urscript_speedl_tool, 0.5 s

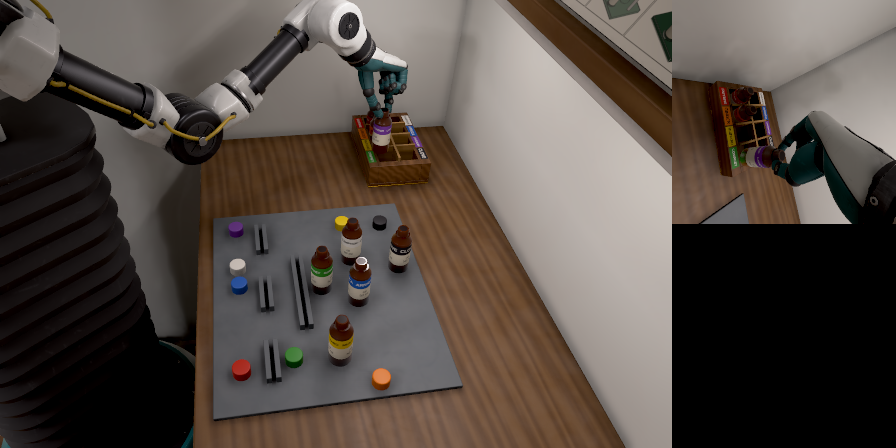R 114 562 967, 24 95 -21, 64 1 77, 7, tips 15 29 124, 16 59 126, 6 45 63, -10 42 56, -22 41 51. Base. Camera 735, 2 67 74, 100 -3 0

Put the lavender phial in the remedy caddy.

speedl(in_tool([-0.004, 0.127, 0.012, -0.02, 0.00, -0.10]), a=5)
rq_move(255)
set_thumb([0.000, 0.000, 0.000])
set_index([0.000, 0.000, 0.000])
set_middle([0.000, 0.000, 0.000])
set_ring([0.000, 0.000, 0.000])
set_little([0.000, 0.000, 0.000])
set_base([0.000, 0.000, 0.000])
